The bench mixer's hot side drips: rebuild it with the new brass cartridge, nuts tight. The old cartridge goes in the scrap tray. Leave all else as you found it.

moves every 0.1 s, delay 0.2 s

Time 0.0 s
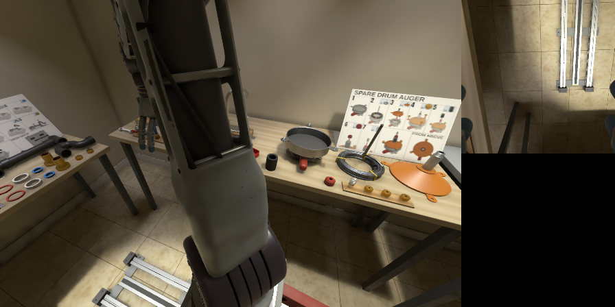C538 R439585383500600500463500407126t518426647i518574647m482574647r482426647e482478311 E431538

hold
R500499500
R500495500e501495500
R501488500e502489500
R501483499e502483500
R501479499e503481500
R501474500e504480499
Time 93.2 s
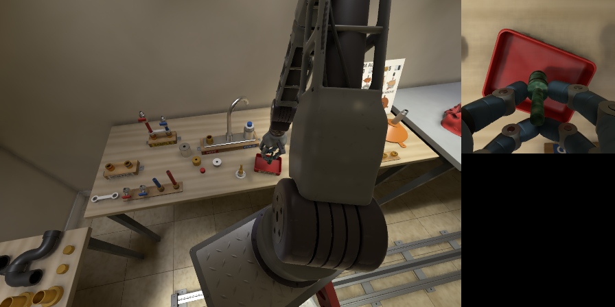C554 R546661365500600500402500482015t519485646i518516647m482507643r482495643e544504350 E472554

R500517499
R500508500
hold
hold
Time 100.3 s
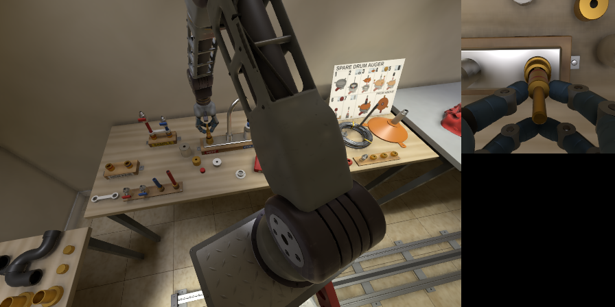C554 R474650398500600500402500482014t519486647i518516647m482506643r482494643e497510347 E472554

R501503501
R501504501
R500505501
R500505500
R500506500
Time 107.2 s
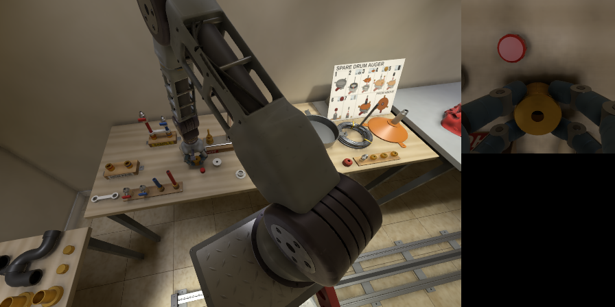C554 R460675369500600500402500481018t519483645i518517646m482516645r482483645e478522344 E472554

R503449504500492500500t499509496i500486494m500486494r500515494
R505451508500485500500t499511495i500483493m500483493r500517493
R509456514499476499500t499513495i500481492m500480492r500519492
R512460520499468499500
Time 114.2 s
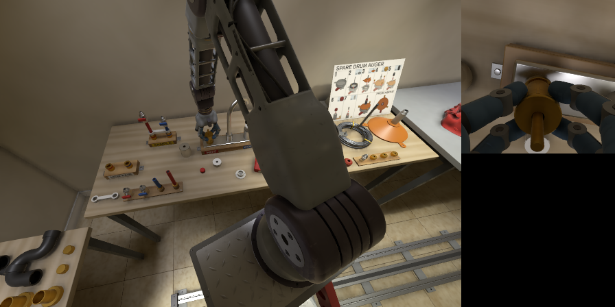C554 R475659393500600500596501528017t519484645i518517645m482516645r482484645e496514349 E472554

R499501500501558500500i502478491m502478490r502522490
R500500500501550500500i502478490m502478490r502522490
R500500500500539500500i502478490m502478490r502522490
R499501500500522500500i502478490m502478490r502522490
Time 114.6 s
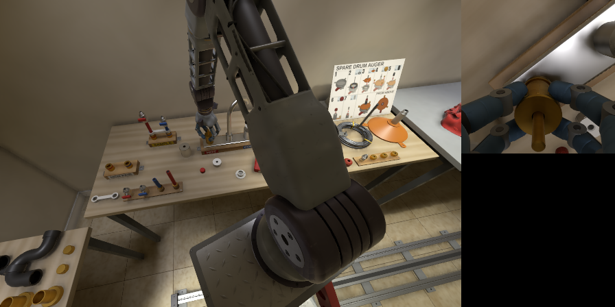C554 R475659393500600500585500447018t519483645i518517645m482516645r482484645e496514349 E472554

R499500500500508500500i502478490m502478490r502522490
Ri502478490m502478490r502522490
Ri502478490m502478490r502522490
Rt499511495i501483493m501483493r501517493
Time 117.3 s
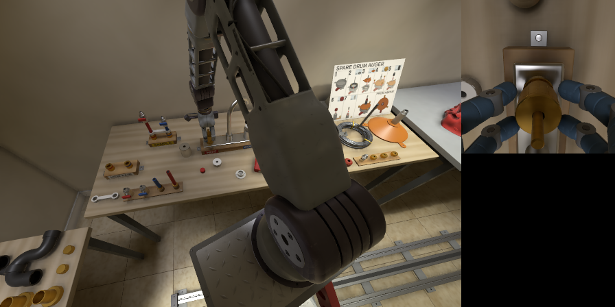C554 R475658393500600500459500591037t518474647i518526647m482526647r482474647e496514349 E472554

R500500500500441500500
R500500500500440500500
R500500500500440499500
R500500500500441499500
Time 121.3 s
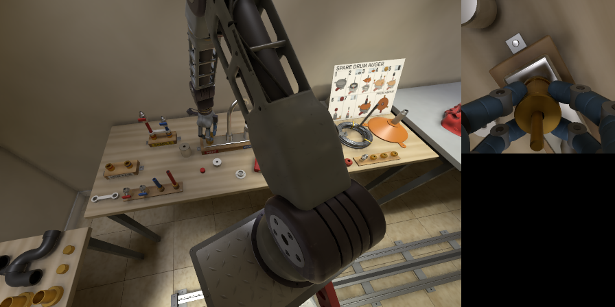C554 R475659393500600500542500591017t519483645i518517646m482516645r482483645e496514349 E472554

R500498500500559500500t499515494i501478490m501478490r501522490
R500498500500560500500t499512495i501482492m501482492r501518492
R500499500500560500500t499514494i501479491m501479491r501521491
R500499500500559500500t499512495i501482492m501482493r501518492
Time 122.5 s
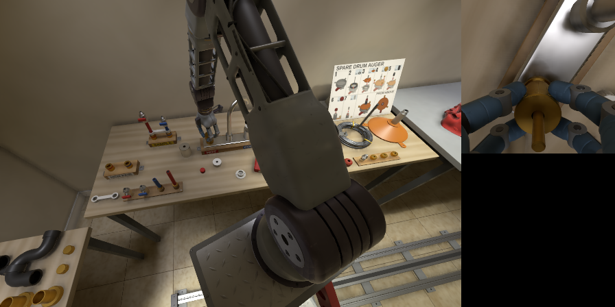C554 R475659393500600500567500426018t519483646i518517646m482517646r482483646e496514349 E472554

Rt499511496i501484493m501484494r501516493
Rt500513495i501481492m501482492r501519492
R500497500t500514494i501479490m501479491r501521490
Rt499513495i501481492m501482492r501519492
Rt499514494i501479490m501479491r501521490
Rt499515493i501478489m501478490r501522489
Ri501478489m501478490r501522489
Rt500508497i501488496m501489496r501512496
Rt500499500i500500501m500500501r500500501
R500497500500499500500i500501500m500501500r500499500
Rt500499500
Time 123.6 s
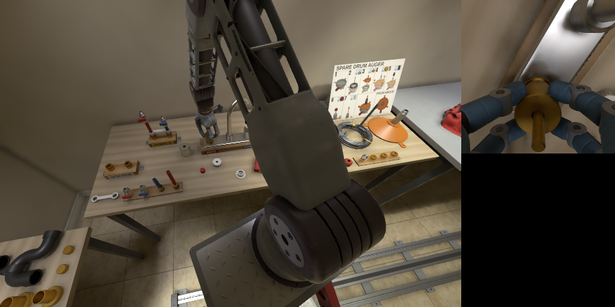C554 R475659393500600500567500426019t519482646i518518646m482517646r482483646e496514349 E472554

R500499500500499500500t500499500i500500499m500500499r500500499
R500499500500499500500i500500499m500500499r500499499
R500499500500492500500t500495500i500504500m500504500r500495500
R500500500500481500500t499493500i500506500m500507500r500493500
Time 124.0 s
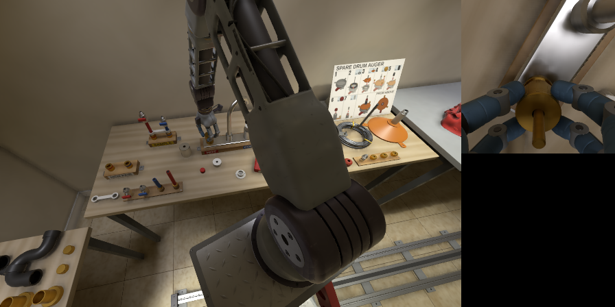C554 R475658393500600500568500427023t519481646i518520646m482519646r482481646e496514349 E472554

R500501500500467500500t499494501i500507500m500508500
R500501500500453500500i500504500m500505500
R500500500500444500500m500501500
R500500500500441500500r500500501
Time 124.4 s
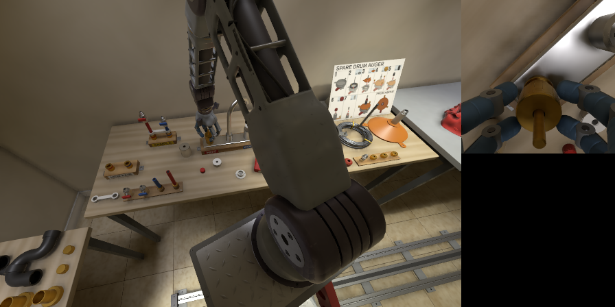C554 R475658393500600500593500464036t518474647i518526646m482527646r482474646e496514349 E472554

R500500499500441500500
R500500499500441500500
R500500500500441500500
R500500500500441500500
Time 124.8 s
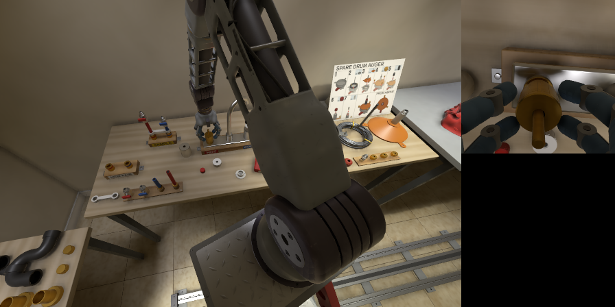C554 R475658393500600500593500538037t518474647i518526646m482526646r482474647e496514349 E472554

R500500500499441500500
R500500500499441500500
R500500501500441500500
R500500500500441500500
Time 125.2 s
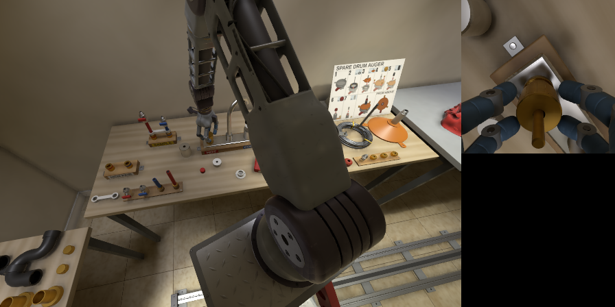C554 R475658393500600500532500595037t518474647i518526646m482526646r482474647e496514349 E472554

R500500500500441500500
R500500500500441500500
R501500500500441500500
R500500500499440500500
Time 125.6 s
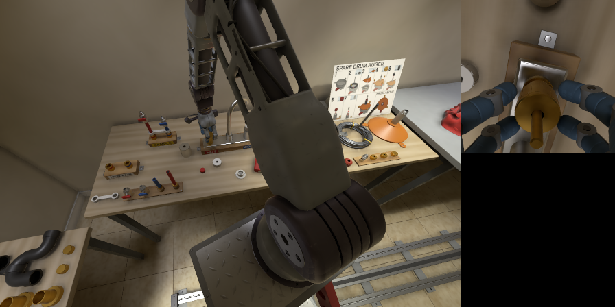C554 R475658393500600500449500586037t518474647i518526646m482526646r482474647e496514349 E472554

R500500500499440500500
R500500500500441500500
R500500500500441500500
R500500500500441500500
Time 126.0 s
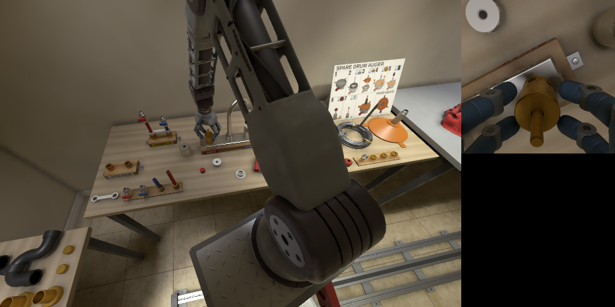C554 R475658393500600500401500517037t518474647i518526646m482526646r482474647e496514349 E472554

R500500500500441500500
R500500500500441500500
R500500500500446500500
R500500500500455500500
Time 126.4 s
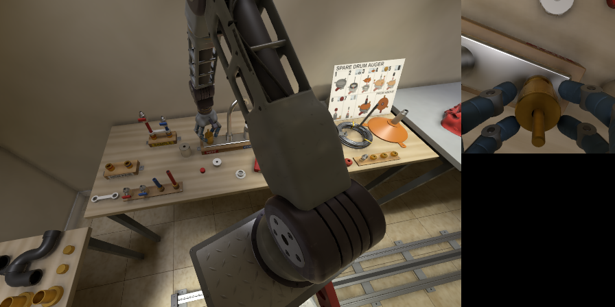C554 R475658393500600500423500437037t518474647i518526646m482526646r482474647e496514349 E472554

R500500500500469500500
R500500500500486500500
hold
R500500500500500500500
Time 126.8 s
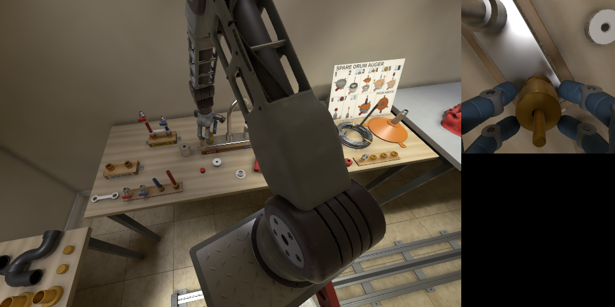C554 R475658393500600500469500405037t518474647i518526646m482526646r482474647e496513349 E472554

hold
Rt500504500i500497501m500497501r500504500
Rt500508500i500494501m500494501r500508500
R500500500500501500500t500510500i500491500m500491500r500511500
R500500500500502500500t500511500i500489500m500489500r500511500
Rt500500499i500494500m500494500r500506500
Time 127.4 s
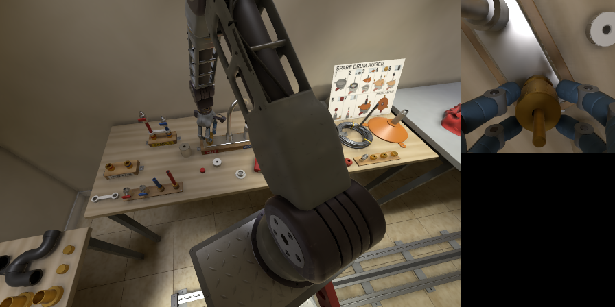C554 R475658393500600500469500405026t518480647i518522647m482521647r482480647e496514349 E472554

R500500499499501500500t500504498i500494498m500495498r500506498
R500501499499501500500t500511495i500485493m500485493r500515493
R500501500500501500500t500516494i500481491m500481491r500521490
R500500500500508500500
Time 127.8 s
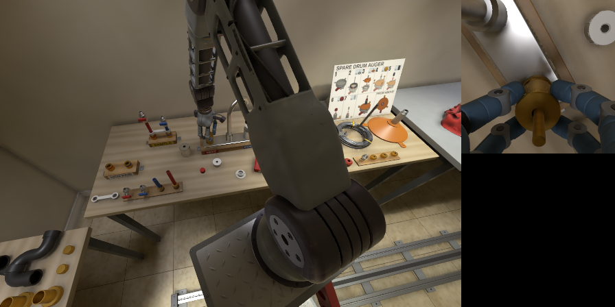C554 R475658393500600500467500406021t518482647i518518647m482518647r482483647e496514349 E472554

R500499500500519500500t500515494i500481492m500482492r500520491
R500499500500533500500t500513495i500483493m500483493r500519492
R500499500500547500500
R500499500500556500500
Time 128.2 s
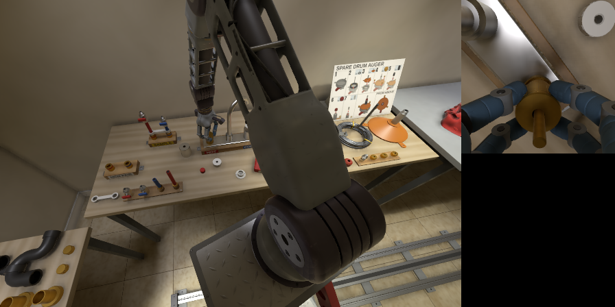C554 R475658393500600500450500413019t519483646i518518646m482517646r482484647e496514349 E472554

R500500500500559500500
R500499499500559500500t499515494i500480491m500480491r500522490
R500499499500559500500t499516493i500478490m500478490r500524489
R500500500500559500500t499518492i500475488m500476488r500526487
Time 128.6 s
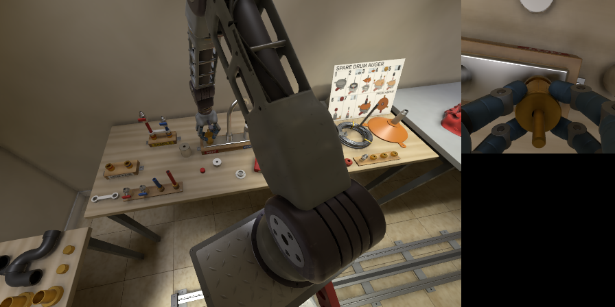C554 R475658393500600500401500486018t519483646i518518646m482517646r482484647e496514349 E472554

R499499500500559500500i500475489
R499499500500559500500m500476489
R499499500500559500500
R499499500500559500500
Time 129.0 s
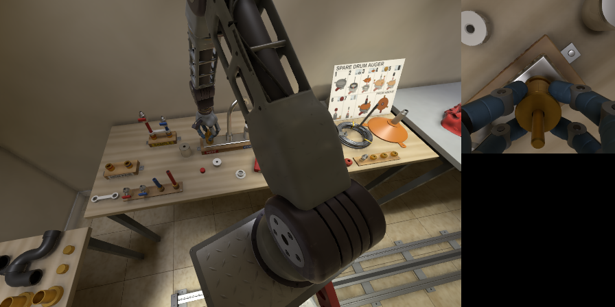C554 R475658393500600500418500557017t519484646i518517646m482516646r482484646e496514349 E472554

R499499500500560500500
R499499500501560500500
R499499500501559500500
R499499500500559500500
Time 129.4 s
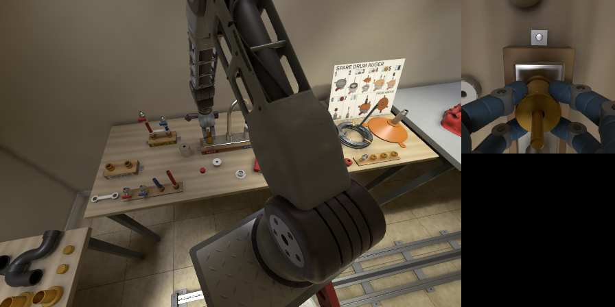C554 R475658393500600500490500600017t519484646i518517646m482517646r482484646e496514349 E472554

R499499500500559500500
R499499500500559500500
R499499500500559500500
R500499501500560500500
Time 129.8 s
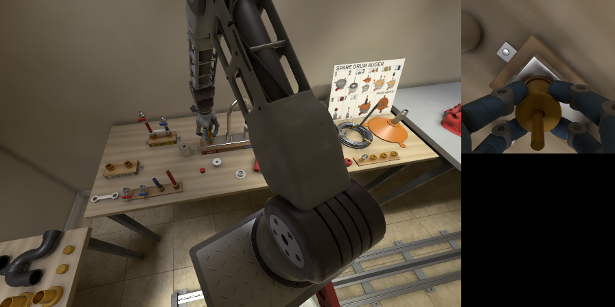C554 R475659393500600500568500573017t519484646i518517646m482517646r482484646e496514349 E472554

R500499501500560499500
R500499500500559499500
R500499500500559500500
R500499500501554500500
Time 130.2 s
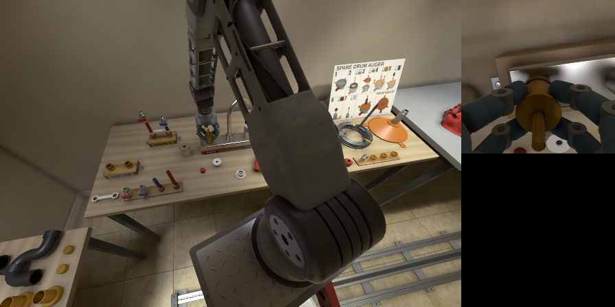C554 R475659393500600500600500495017t519484646i518517646m482517646r482484646e496514349 E472554

R500499500500545500500t499514494i501479491m501479491r501522490
R500499500500531500500t499513495i501482492m501482492r501520491
Rt499512495i501483493m501483493r501519492
R500499500500504500500i501483493m501483493r501519492
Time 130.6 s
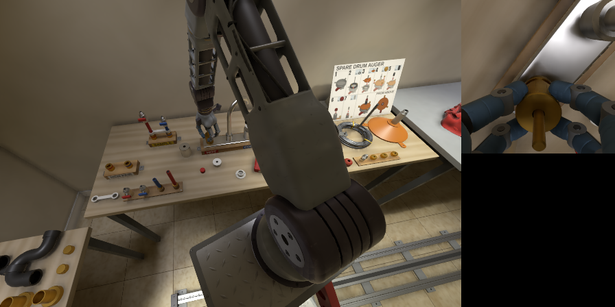C554 R475659393500600500569500428018t519484646i518517646m482517646r482484646e496514349 E472554

Ri501482493m501483493r501519492
Rt499514495i501480492m501480492r501521491
R500499500500499500500t499507497i501489496m501490496r501511496
Rt500499500i500500501m500499500r500501500
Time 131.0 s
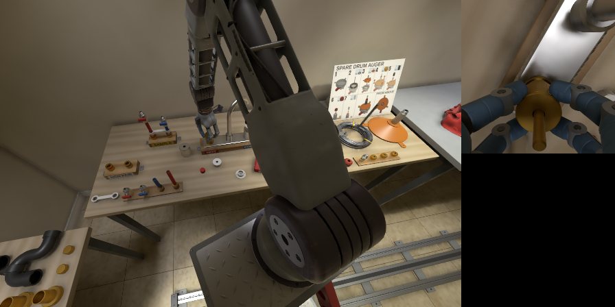C554 R475659393500600500567500426018t519484646i518518646m482517646r482484646e496514349 E472554

R500499500500499500500i500501500m500501500r500499500
R500499500500499500500
R500500500500499500500t500500499i500500499m500501499r500500499
R500500500500498500500t500499500i500501500m500501500r500499500
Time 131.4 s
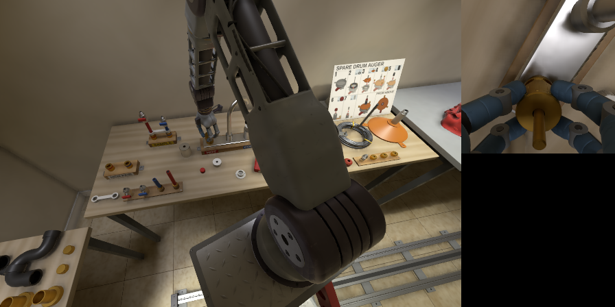C554 R475658393500600500568500427022t519482646i518520647m482519647r482482647e496514349 E472554

R500500500500492500500t500495500i500504500m500504500r500495500
R500500500500482500500t499491500i500508499m500508500r500491499
R500500500500467500500t499492500m500509500r500491499
R500500500500453500500t499496500i500504500m500504500r500495500
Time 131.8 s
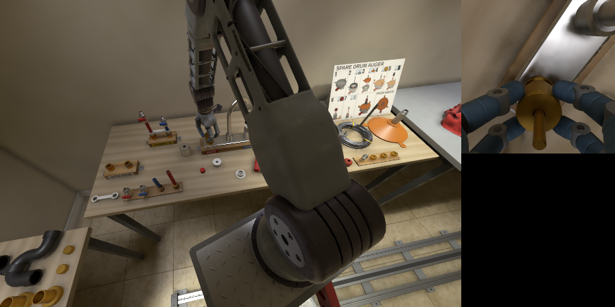C554 R475658393500600500577500436030t519477646i518523647m482522646r482478647e496514349 E472554

R500500500500444500500i500500501r500499500
R500500500500441500500t500501500
R500500500500441500500m500499500r500501500
R500500500500441500500
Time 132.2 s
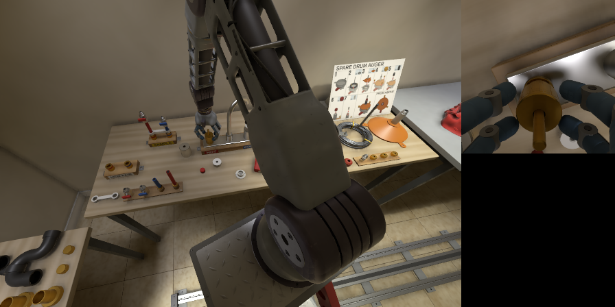C554 R475658393500600500600500496038t518473646i518527647m482527646r482473646e496514349 E472554

R500500500500441500500
R501500500500441500500
R501500500499441500500
R500500500499441500500
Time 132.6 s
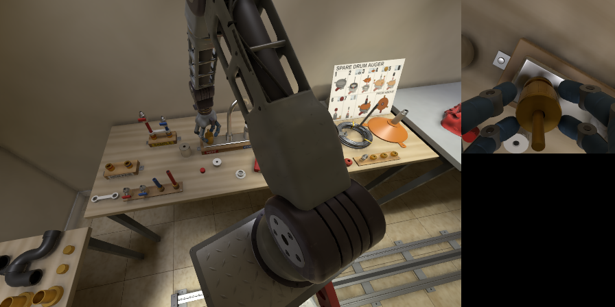C554 R475658393500600500569500573036t518474646i518526647m482526646r482474646e496514349 E472554

R499500500500441500500
R500500500500441500500
R500500500500441500500
R500500500500441500500
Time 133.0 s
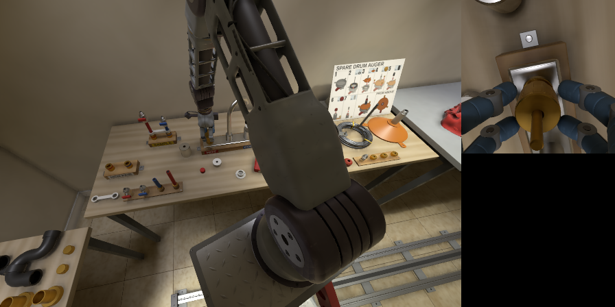C554 R475658393500600500479500598036t518474646i518526647m482526646r482474646e496514349 E472554

R500500499500440500500
R500500500500440500500
R500500500500441500500
R500500500500441500500
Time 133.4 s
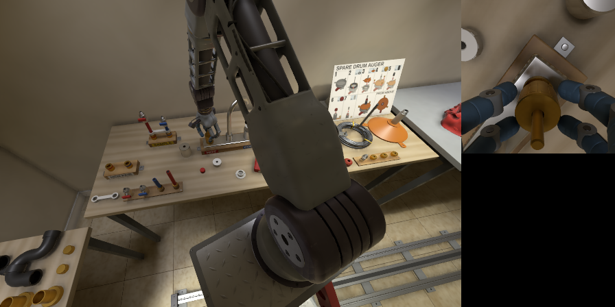C554 R475658393500600500418500557036t518474646i518526647m482526646r482474646e496514349 E472554

R500500500499441500500
R500500500499441500500
R500500500500441500500
R500500500500441500500
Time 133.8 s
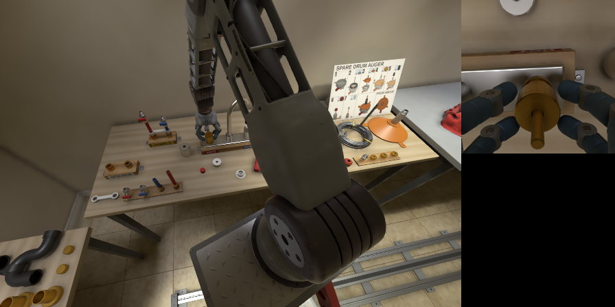C554 R475658393500600500403500475036t518474646i518526647m482526646r482474646e496514349 E472554

R500500500500446500500
R500500500500455500500
R500500500500469500500
R500500500500485500500
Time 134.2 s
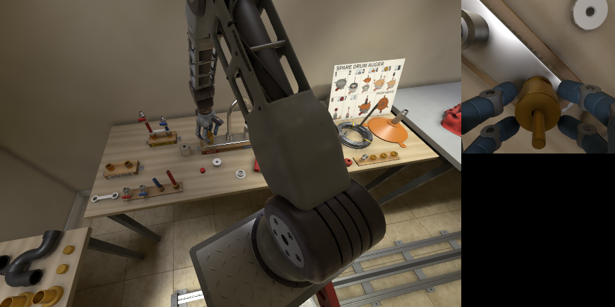C554 R475658393500600500457500409036t518474646i518526647m482526646r482474646e496514349 E472554

hold
hold
hold
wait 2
R500502500
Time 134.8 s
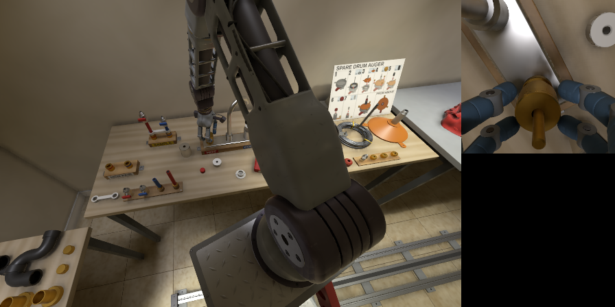C554 R475658393500600500470500405036t518474646i518526647m482526646r482474646e496514349 E472554

hold
hold
hold
R500500500500501500500t500501500i500498499m500499500r500501500
Rt500504500i500494499m500495500r500504500
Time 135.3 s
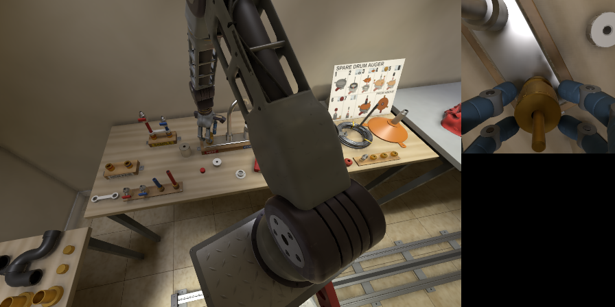C554 R475659393500600500470500405036t518474646i518526647m482526646r482474646e496514349 E472554

R500500500500501500500t500508500i500491500m500492500r500508500
R500500500500501500500t500510500i500489500m500489500r500510500
R500500500500501500500t500510500i500490500m500489500r500511500
R500500500500501500500t500506498i500490496m500490497r500510497
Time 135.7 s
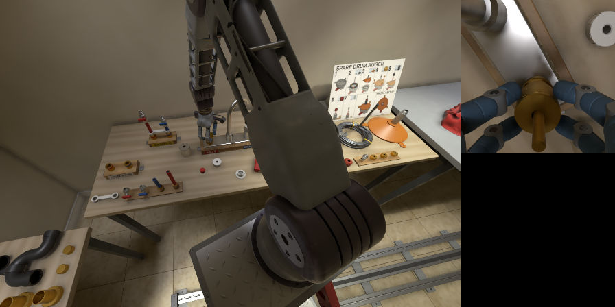C554 R475659393500600500468500405025t518479646i518520646m482521646r482478646e496514349 E472554

R500500500500502500500t500514493i500478489m500479490r500521490
R500500500500504500500t500521489i500469483m500470483r500529484
R500500500500512500500i500471484
R500499500500524500500t500519491m500473486
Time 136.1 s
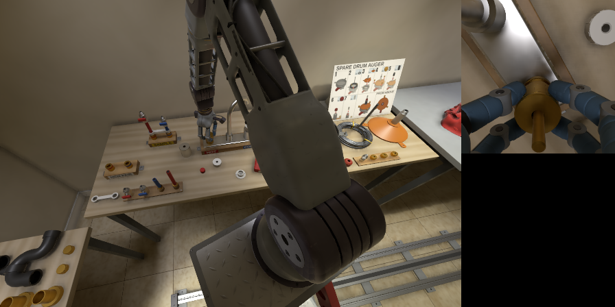C554 R475659393500600500466500406018t519483646i518517646m482517646r482483646e496514349 E472554

R500499500500539500500i500472485
R500499500500551500500
R500499500500557500500t499518491
R500499500500558500500
